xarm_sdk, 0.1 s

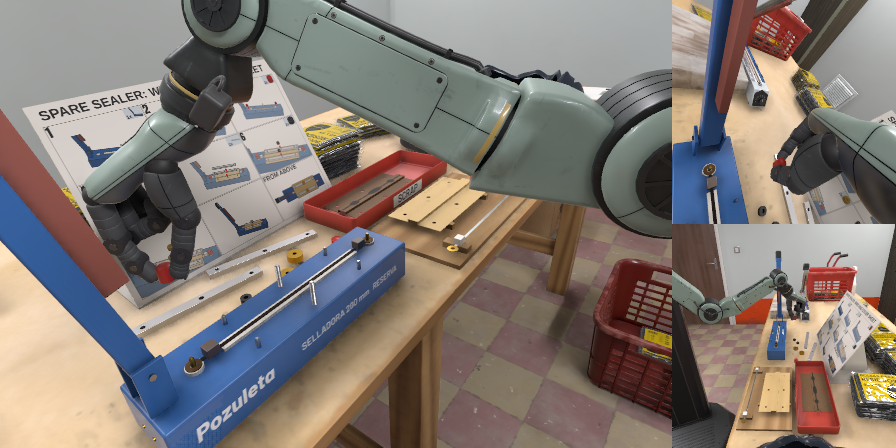R 55 700 122, 0 0 -100, -28 96 0, 1, tips 23 42 148, 24 72 150, 8 54 76, -13 52 67. Base. Camera -239 406 352, 83 28 -48, 27 -96 -9
arm.set_servo_cartesian([54.8, 700.1, 122.3, -179.7, 0.2, -163.9])
arm.set_gripper_position(9)
arm.move_thumb(22.8, 42.4, 148.4)
arm.move_index(23.7, 71.7, 150.0)
arm.move_middle(8.2, 53.6, 76.0)
arm.move_ring(-13.3, 51.7, 67.0)
base.move(0.0, 0.0, 0.0)

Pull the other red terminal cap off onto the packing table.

arm.set_servo_cartesian([64.7, 709.4, 105.1, -179.7, 0.2, -159.4])
arm.set_gripper_position(0)
arm.move_thumb(26.6, 71.6, 136.2)
arm.move_index(26.3, 43.7, 138.0)
arm.move_middle(8.2, 52.9, 76.5)
arm.move_ring(-13.3, 51.7, 66.9)
base.move(0.2, 0.0, 0.0)
